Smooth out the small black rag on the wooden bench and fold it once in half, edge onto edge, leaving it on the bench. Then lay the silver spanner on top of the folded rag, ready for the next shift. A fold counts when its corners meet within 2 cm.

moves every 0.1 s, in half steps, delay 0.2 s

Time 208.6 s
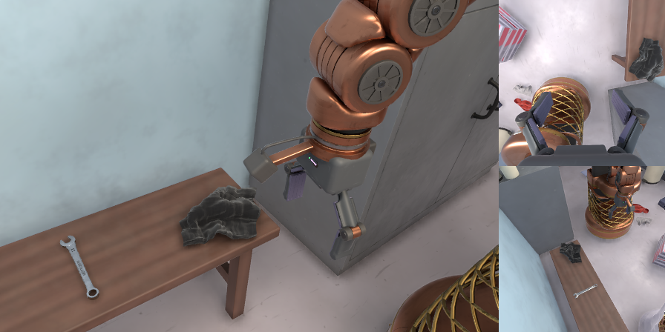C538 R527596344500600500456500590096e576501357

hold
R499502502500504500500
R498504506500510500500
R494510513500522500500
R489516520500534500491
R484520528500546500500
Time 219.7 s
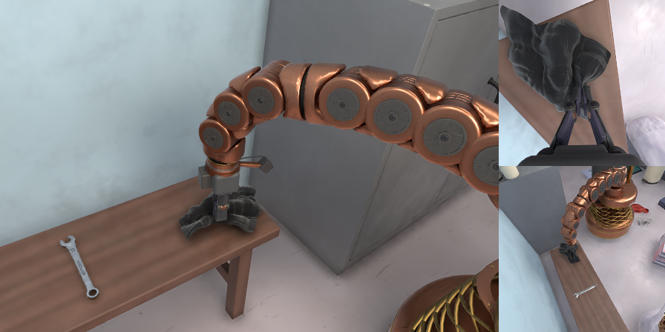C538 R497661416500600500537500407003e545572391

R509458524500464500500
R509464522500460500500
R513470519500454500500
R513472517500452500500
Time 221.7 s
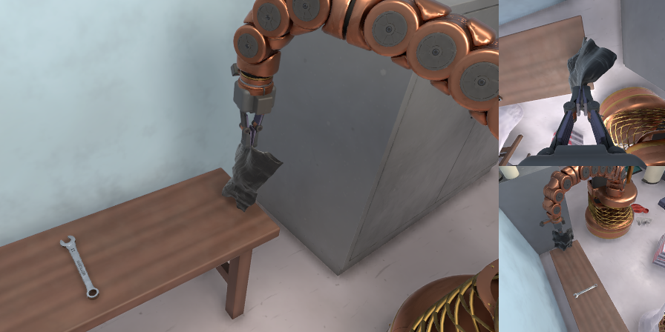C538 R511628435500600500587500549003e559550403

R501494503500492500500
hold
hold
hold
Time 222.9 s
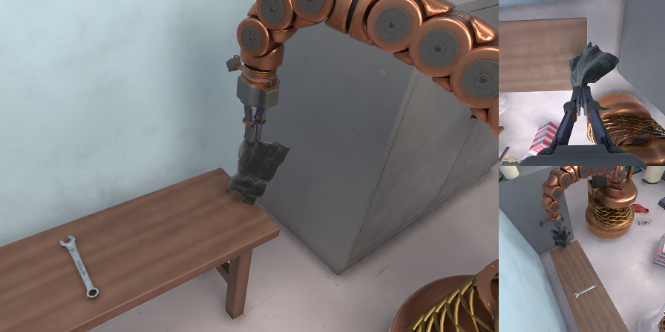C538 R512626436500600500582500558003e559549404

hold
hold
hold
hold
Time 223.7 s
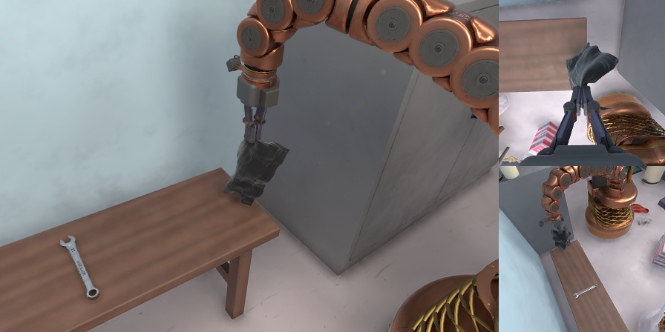C538 R512626436500600500582500557003e559549404

hold
hold
hold
hold
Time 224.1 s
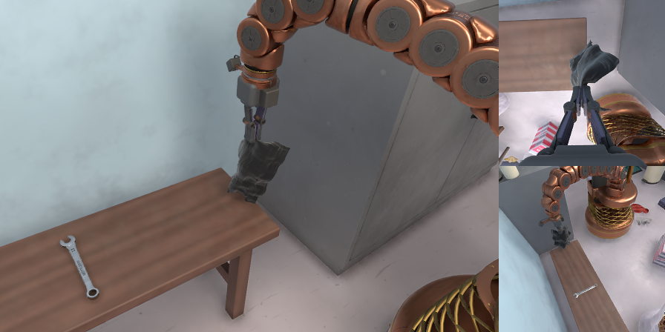C538 R512626436500600500582500557003e559549404

hold
hold
hold
hold
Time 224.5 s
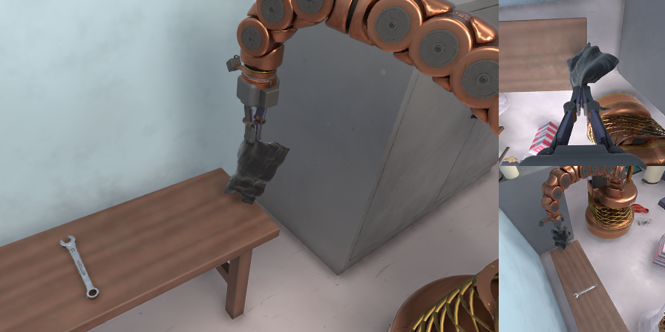C538 R512626436500600500582500557003e559549404

hold
hold
hold
hold
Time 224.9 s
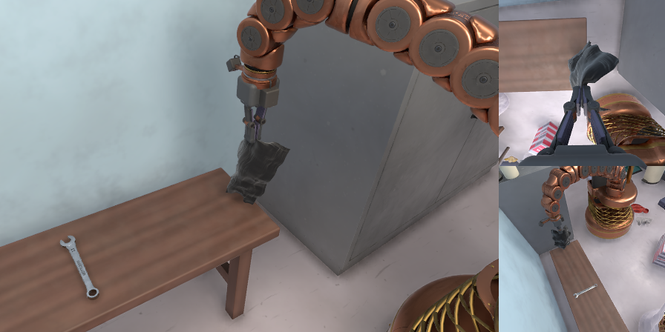C538 R512626436500600500582500557003e559549404

hold
hold
hold
hold
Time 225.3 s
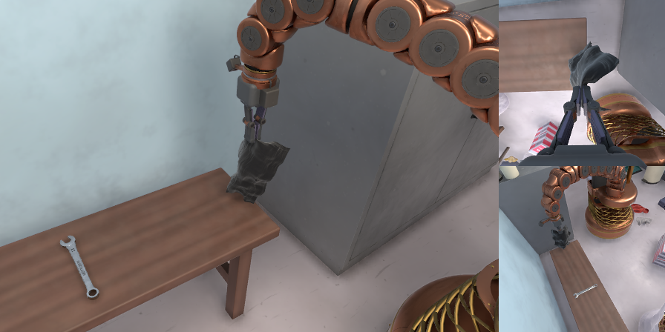C538 R512626436500600500582500557003e559549404

hold
hold
hold
hold
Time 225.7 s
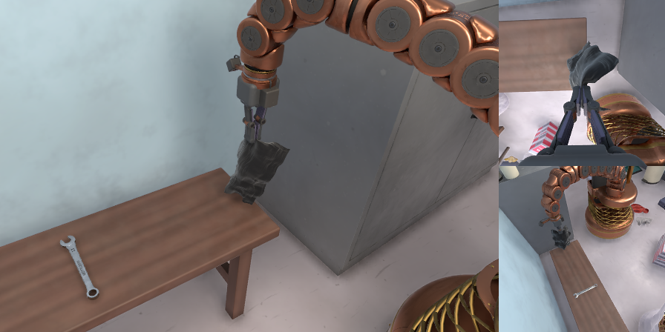C538 R512626436500600500582500557003e559549404

hold
hold
hold
hold
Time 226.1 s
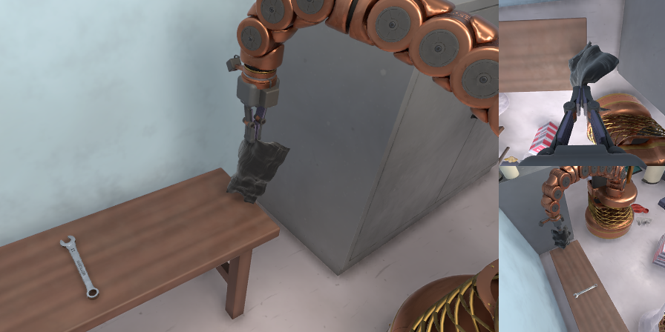C538 R512626436500600500582500557003e559549404

hold
hold
hold
hold
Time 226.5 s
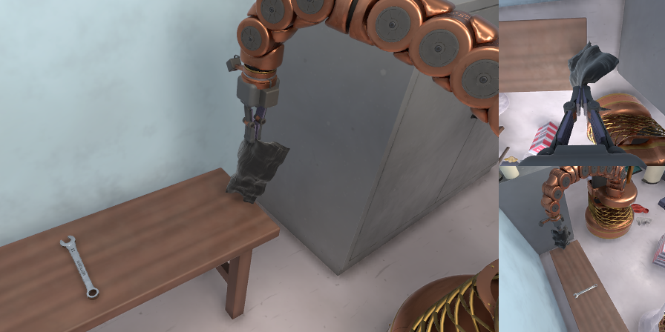C538 R512626436500600500582500557003e559549404

hold
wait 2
R498508499
R497516497
R490528492
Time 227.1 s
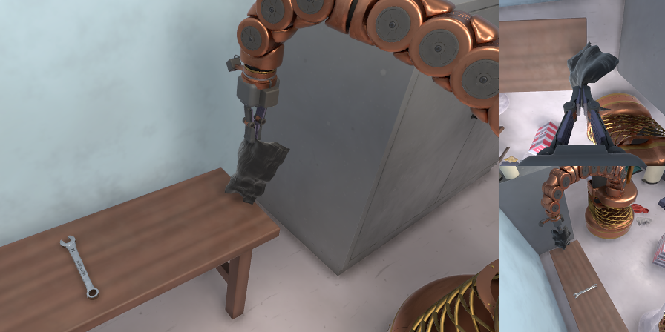C538 R512626436500600500582500557003e559550404

R483536488
R473542480
R463542473
R453542465
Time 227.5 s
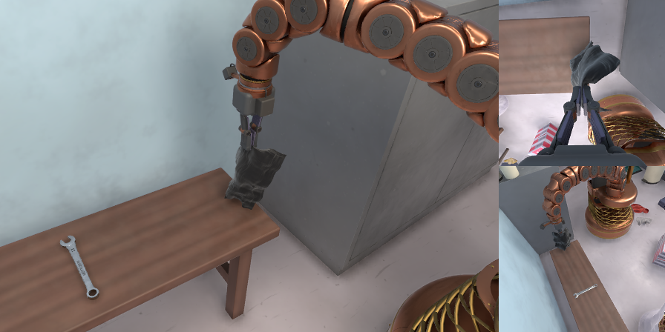C538 R509633435500600500582500557003e556554403

R447542463
R447542463501500503500
R449546464
R452550469503500503500
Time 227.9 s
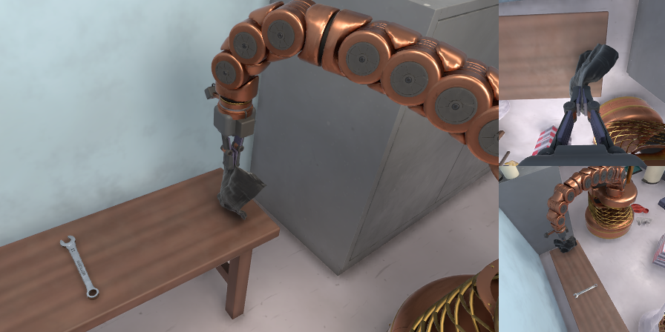C538 R497643426500600500582500558003e547564398

R453552471
R453554469505500504500e472546482
R453550471506500506500e477540480
R455542472508500507500
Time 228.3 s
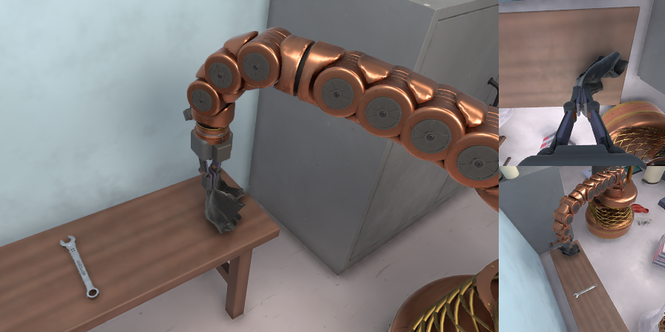C538 R488653420499600502582500557003e539576393

R455542472510498508500
R456540474511500510500
R455534476513500511504
R462528481512500508500
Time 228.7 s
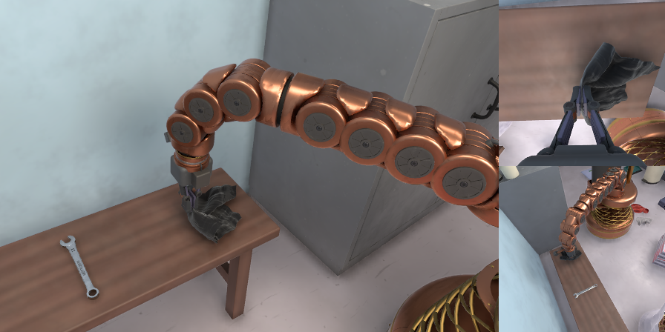C538 R478662414495600508582500558003e534585387

R470524483510500508509
R479516488508500507500
R489506494505500504517
R496496499
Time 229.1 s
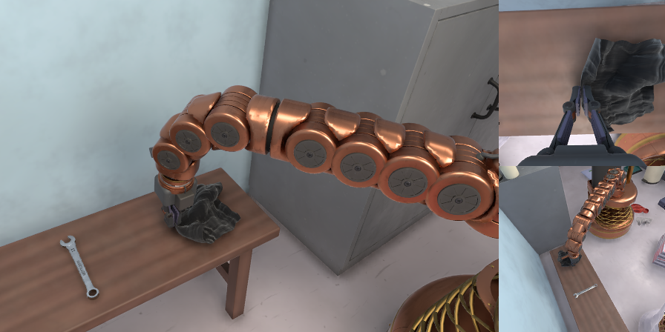C538 R471668410489598516582500557010e532590381

R500488500
R502474501
R506464502498498499495
R515456505495500496500
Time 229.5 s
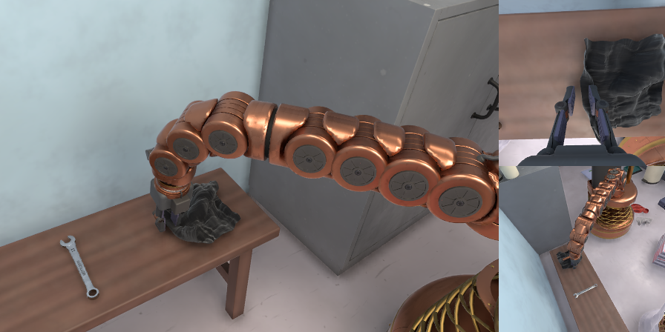C538 R470666409488598517582500557024e532588380

R528452510492500493489
R544450515488500492500
R553450518484500490491
R555458519483500488500
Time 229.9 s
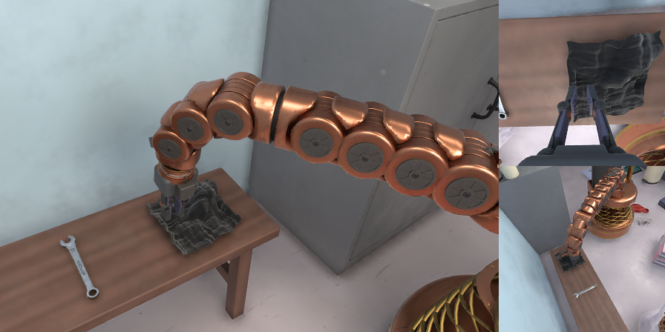C538 R474657411491599513582500558012e535579384

R549464517485500489500
R533472514490500492500
R522480510494500494500
hold
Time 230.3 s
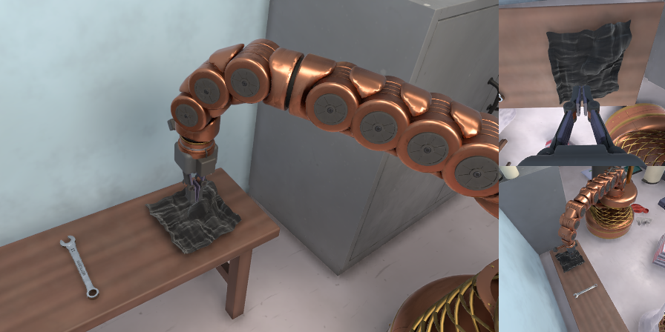C538 R485649414498600502582500558003e539572390

R503496503
R500500500498500499500
hold
hold
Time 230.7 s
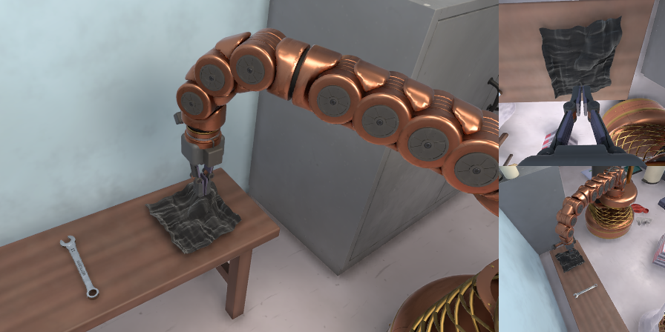C538 R487647415500600500581500558003e540572391

R502504501500504500500
R501508503500510500500
R501514504500518500500
R502520507500524500500
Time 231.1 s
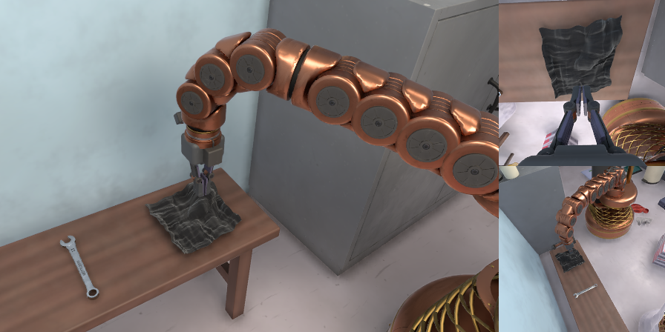C538 R487648415500600500583500555003e539573391

R502526507500530500500
R501530509500536500500
R502532511500538500500
R502534511500538500500
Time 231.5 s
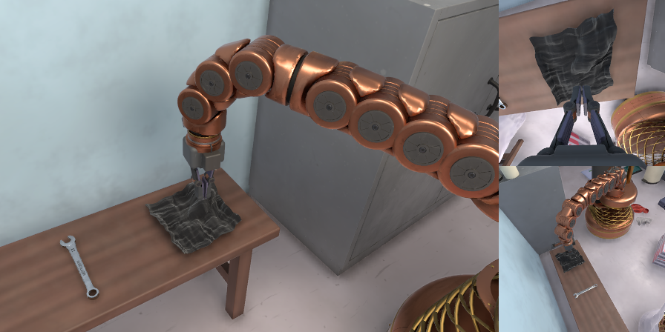C538 R487652417500600500592500539003e539577392

R501532509502538501500e497518503
R502532511502538501500e498518506
R501530509500534500500
R504534508500530500500
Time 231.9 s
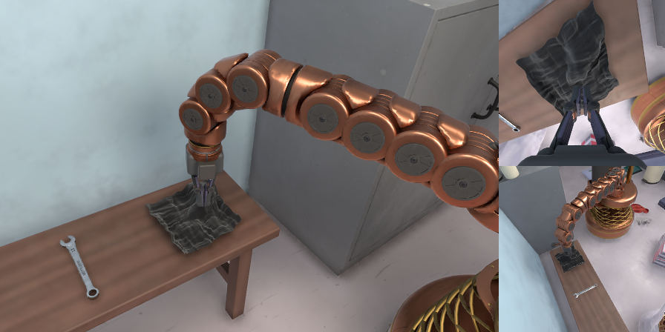C538 R488659419500600500599500511003e538582393

R501532504502522501500
R501532504500516500500
R501530503500508500500
R502524501
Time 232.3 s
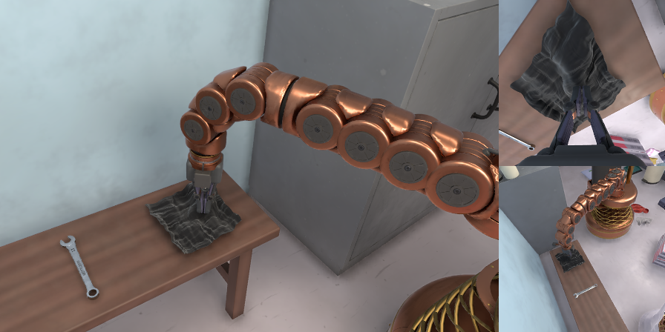C538 R488667421500600500600500491003e538588393

R499514497
R500508500500500500514
R503504499
R504506499500500500529
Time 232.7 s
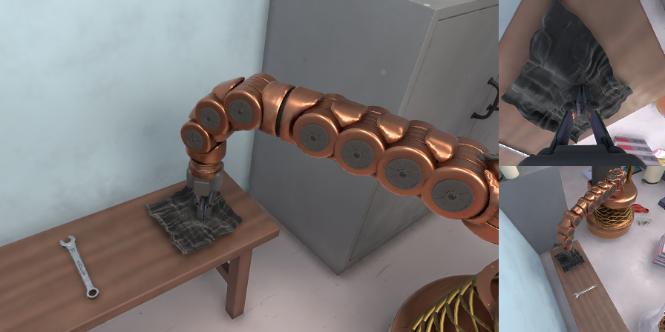C538 R488671421500600500599500489003e537590393

R504508499
R507510498500500500534
R507510498
R509510499500500500529
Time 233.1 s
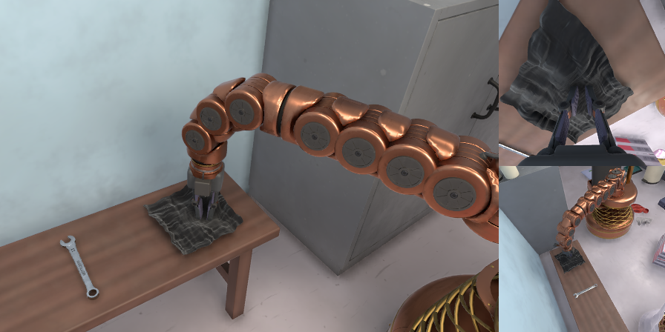C538 R489671421500600500599500489023e538589393

R507510498
R506508500500500500520
R504508499
R502508501500498500516
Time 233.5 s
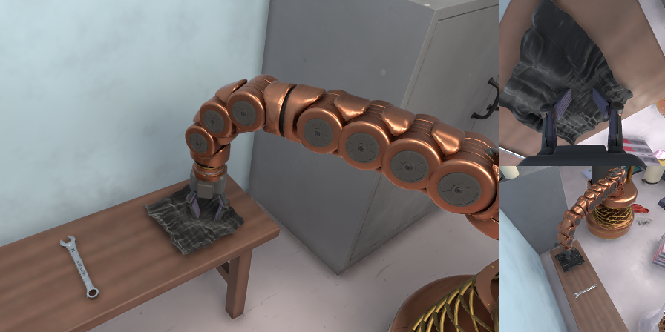C538 R490672421500600500599500489058e539588393

R500508500
R500508500500500500511
R500508500
R500506500
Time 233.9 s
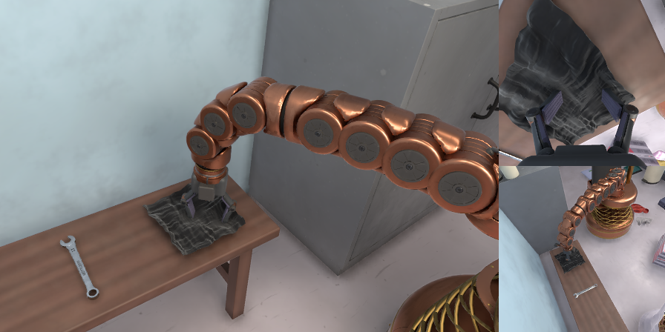C538 R491674421500600500599500489083e539589393

R504506499
R509504499
R518504498
R525504496
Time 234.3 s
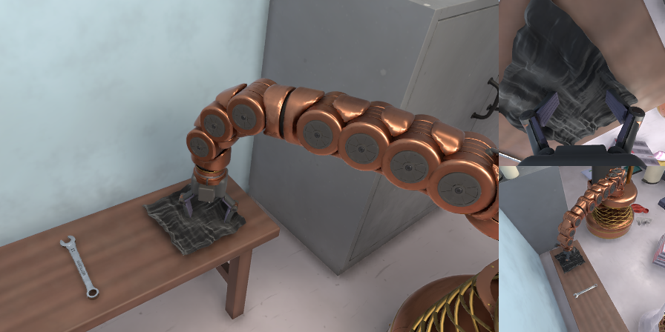C538 R491674421499600500599501489088e539588393

R531504496
R534504495
R529500495
R522496497
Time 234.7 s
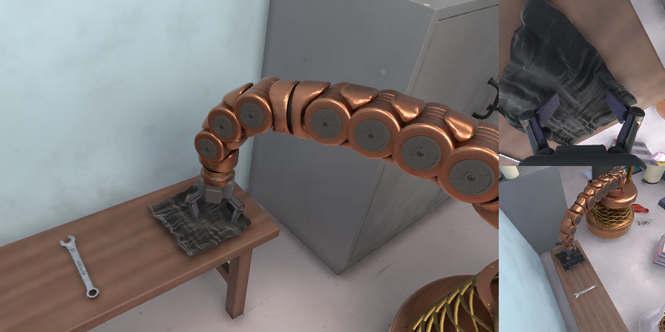C538 R496674420499600500599501489088e543582394

R513486498
R506476500
R502470501
R500470500
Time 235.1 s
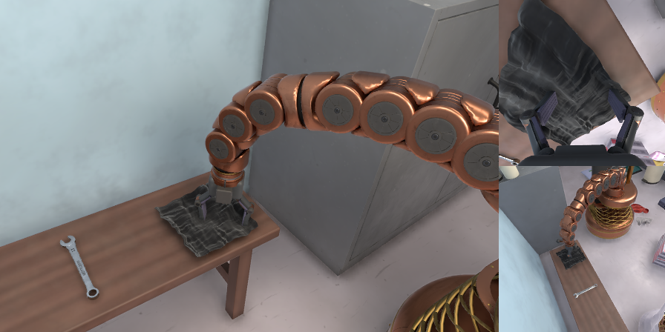C538 R500672419499600500599501489089e545578394

R500474500
R500482500
R500492500
hold
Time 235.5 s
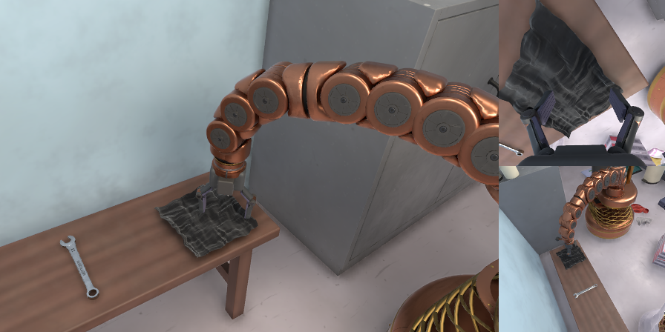C538 R500667419499600500599501489090e546574394

hold
R498500499500500500496
R496498501502500501484
R489498502504500499500
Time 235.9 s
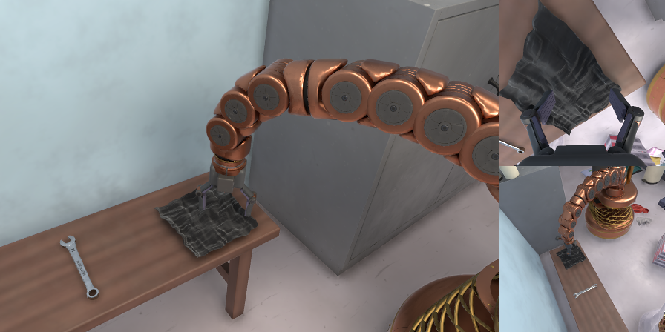C538 R500666419499600500599501489089e546574394

R484498505506500500473
R478498507509500499500
R474494508509500499472
R474496508509500499500
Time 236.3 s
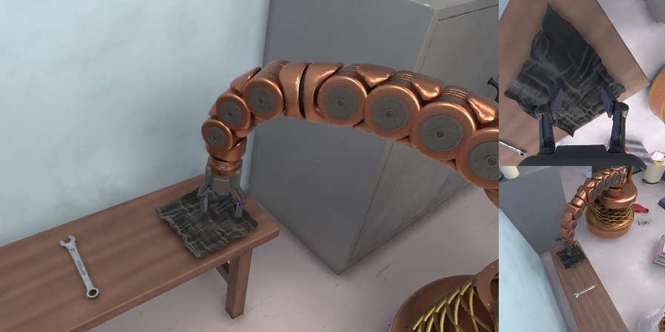C538 R497666420500600504599501489057e543576392

R474500508509500499473
R474498508511500499500
R475498506511500499478
R477500505509500499500
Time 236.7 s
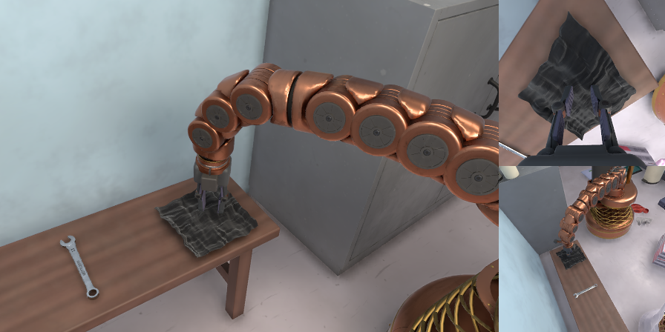C538 R491665422501599511599500489022e539580389

R479508506507500498493
R486518504506500500500
R490520503
R495520502502500501500
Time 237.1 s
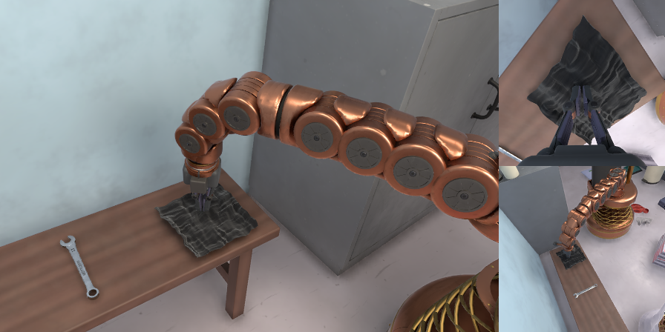C538 R487667423502599516599500489003e535587386

R499520502
R502514501
R500508500500500500515
R496504501
